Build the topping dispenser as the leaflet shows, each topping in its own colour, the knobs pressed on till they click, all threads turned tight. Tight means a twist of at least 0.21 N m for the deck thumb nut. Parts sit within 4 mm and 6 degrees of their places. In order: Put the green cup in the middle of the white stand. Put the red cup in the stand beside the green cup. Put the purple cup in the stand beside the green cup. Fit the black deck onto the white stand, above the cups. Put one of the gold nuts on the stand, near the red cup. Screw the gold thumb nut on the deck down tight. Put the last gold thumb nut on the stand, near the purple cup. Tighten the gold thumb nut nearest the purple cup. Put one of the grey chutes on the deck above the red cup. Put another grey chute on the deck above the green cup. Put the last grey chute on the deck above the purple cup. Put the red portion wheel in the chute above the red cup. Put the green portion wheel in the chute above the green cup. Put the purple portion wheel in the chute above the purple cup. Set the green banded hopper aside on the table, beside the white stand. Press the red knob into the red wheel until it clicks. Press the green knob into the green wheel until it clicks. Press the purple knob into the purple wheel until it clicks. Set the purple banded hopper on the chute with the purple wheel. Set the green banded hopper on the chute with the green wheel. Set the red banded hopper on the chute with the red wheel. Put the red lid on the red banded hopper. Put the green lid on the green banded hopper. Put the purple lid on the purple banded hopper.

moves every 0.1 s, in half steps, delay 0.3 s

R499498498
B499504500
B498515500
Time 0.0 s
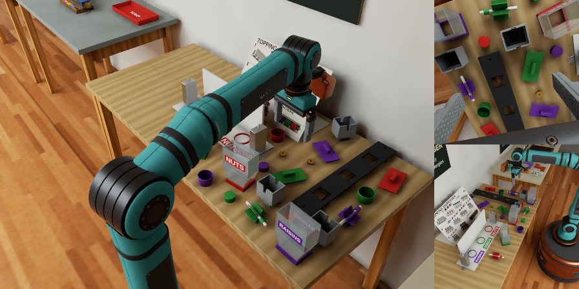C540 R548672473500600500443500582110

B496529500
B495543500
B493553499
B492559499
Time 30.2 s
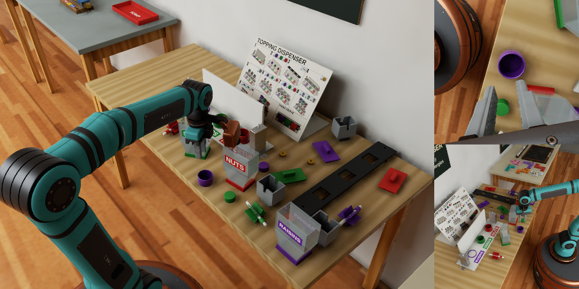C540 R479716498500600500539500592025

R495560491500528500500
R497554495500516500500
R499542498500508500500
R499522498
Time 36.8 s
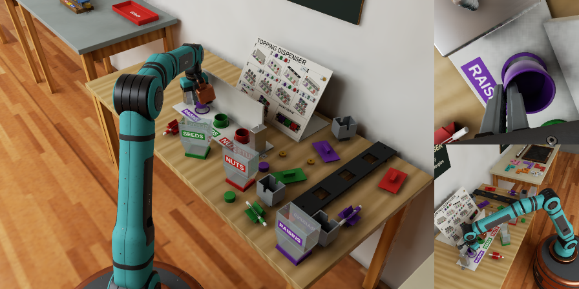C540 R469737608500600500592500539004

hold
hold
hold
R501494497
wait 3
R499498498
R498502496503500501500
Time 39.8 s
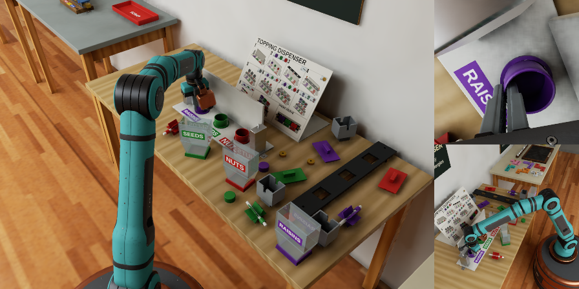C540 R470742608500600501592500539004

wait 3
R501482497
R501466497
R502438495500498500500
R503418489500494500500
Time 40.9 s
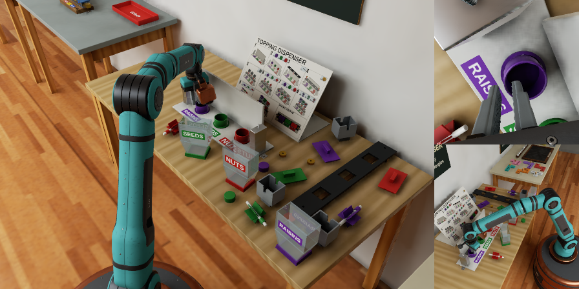C540 R470734607500600501591500540015

R570442407500458500500
R575454404499456498500
R579462402499456498500
R581468403501456497500
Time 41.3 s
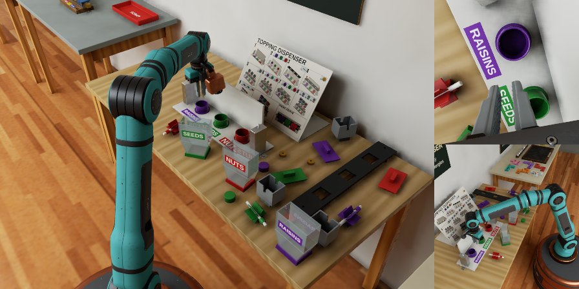C540 R478718597499600501584500554015

R584474404500456500500
R587478404500456500500
R590484407499456498500
R594486410501456497500
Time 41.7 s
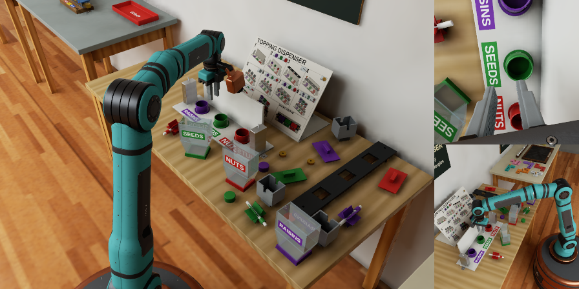C540 R492711580499600501566500575025

R597490415499456498500
R601494417499456498500
R603498421499454498500
R604502423499454498500
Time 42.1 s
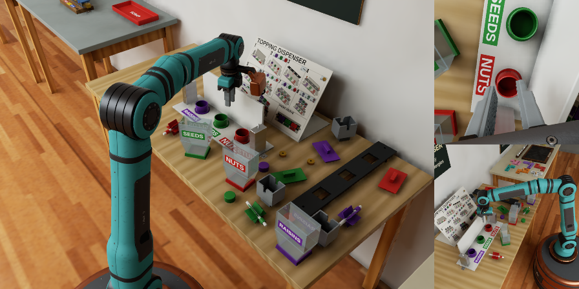C540 R508709563499600501542500591025

R605504424499456498500
R608510427499456498500
R609512429502456499500
R610514430502456499500
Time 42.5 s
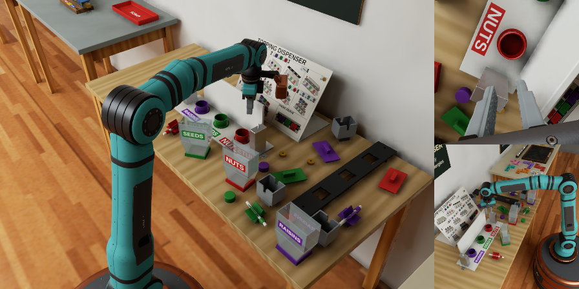C540 R526708549499600501515500599025

R608518431499456498500
R609520433499456498500
R608522434499456498500
R608522434499456498500
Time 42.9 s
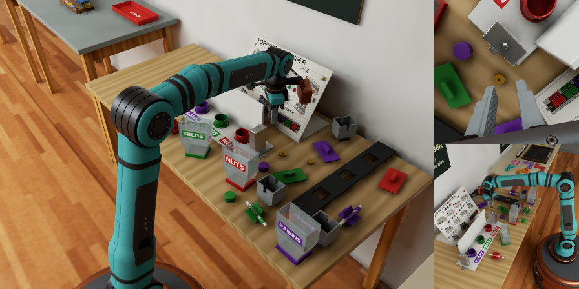C540 R546711537499600501488499599025

R608526434499456498500
R609528436499460498500
R609534436500466500500
R605536438500474500500
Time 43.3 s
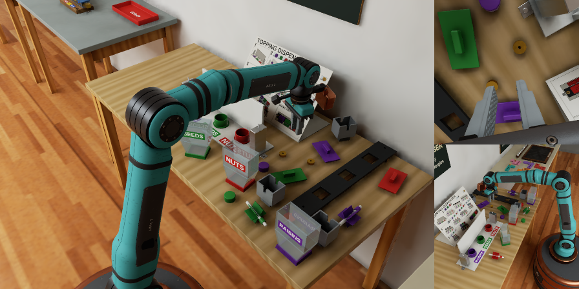C540 R566715525500600500461500592025

R600542441500482500500
R593544445
R573552455
R555552467
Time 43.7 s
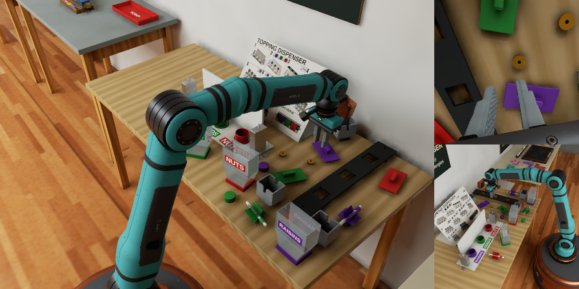C540 R585721514499600500441499581025

R530546484501500497500
R511536492
R501522497
R497508499
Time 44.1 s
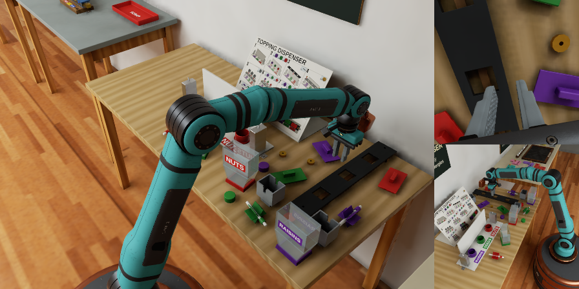C540 R600730505499600500438499578025

hold
hold
hold
hold
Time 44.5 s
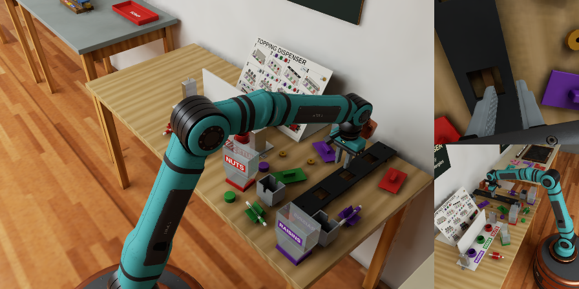C540 R602736504500600500438500578025

hold
R496498502
hold
R496498502
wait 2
R498504501
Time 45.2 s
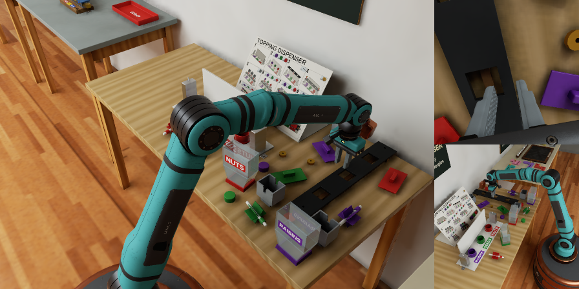C540 R602736505500600500438500578025

R499514498
R499528498
R499538498
R497540499498500501500
R497538499
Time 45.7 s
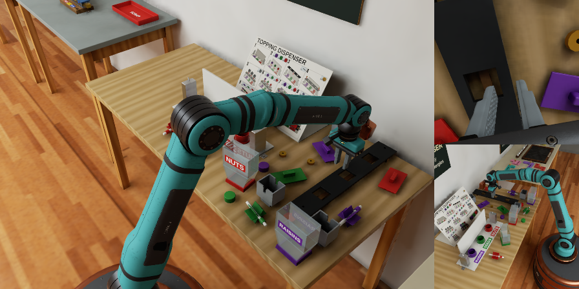C540 R601738505500600500438500578025

R497526499
R499516498
hold
hold
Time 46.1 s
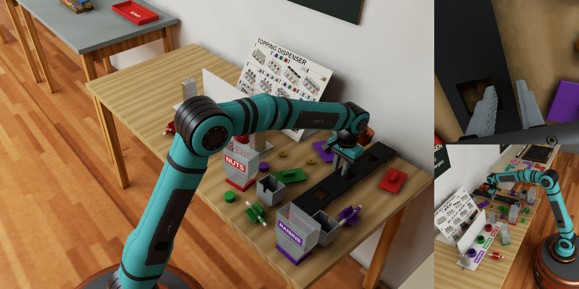C540 R601745505499600500438500578025

R498498501
R498498501500500500475
hold
hold
hold
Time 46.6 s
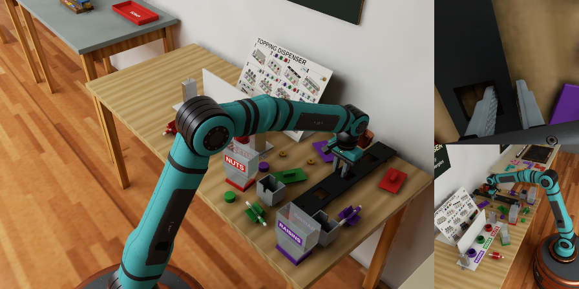C540 R602747504499600500438500578025

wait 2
R498482501
R498464501
R491434500
R482412501499498498500
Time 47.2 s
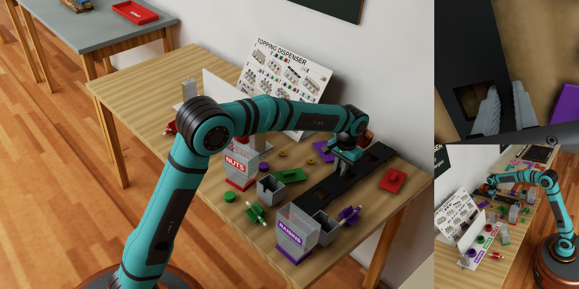C540 R601747505499600500438500578017

R465392503499490498500
R449384507499484498500
R433384512500474500500
R421390514500468500500
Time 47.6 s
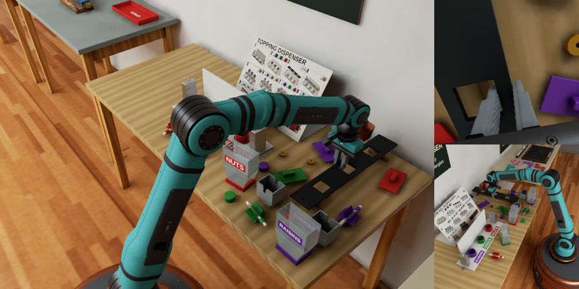C540 R600736505499600499437500578017

R413398516500462500500
R406404515500462500500
R400410518500460500500
R395414521500460500500
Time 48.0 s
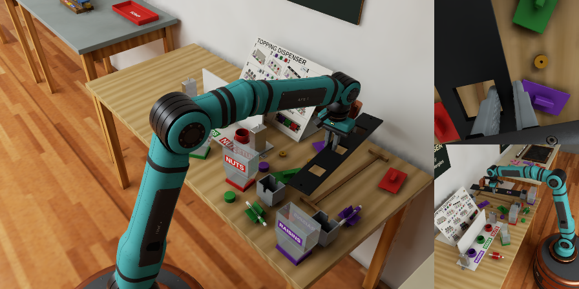C540 R588716507500600499425500566017

R393422525500460500500
R390428528503460501500
R387438535503460501500
R383448541500460500500
